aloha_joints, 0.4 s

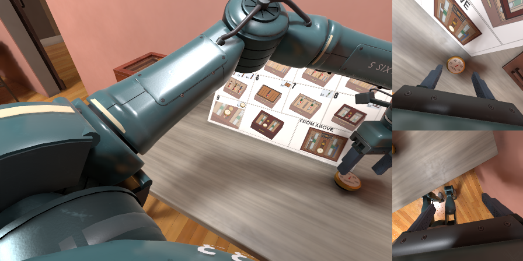R joints -5 121 36 124 -49 93 -133, 299 -280 233, 1 0 -100, 0 -100 0, 110. L joints 107 0 -113 64 -64 78 102, 524 -28 64, 0 0 -100, 71 -70 0, 69. Torso joints 265. Base. Head 45 42. Camera 88 59 400, 53 53 -67, 71 -71 0
[1.875, 0.000, -1.978, 1.109, -1.109, 1.363, 1.787, 0.63, -0.088, 2.116, 0.621, 2.162, -0.850, 1.625, -2.324, 1.00, 0.265, 0.000, 0.000, 0.000, 0.786, 0.733]

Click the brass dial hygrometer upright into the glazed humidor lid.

[1.835, 0.010, -2.010, 1.155, -1.148, 1.301, 1.819, 0.63, -0.088, 2.116, 0.621, 2.162, -0.850, 1.625, -2.324, 1.00, 0.265, 0.000, 0.000, 0.000, 0.785, 0.732]
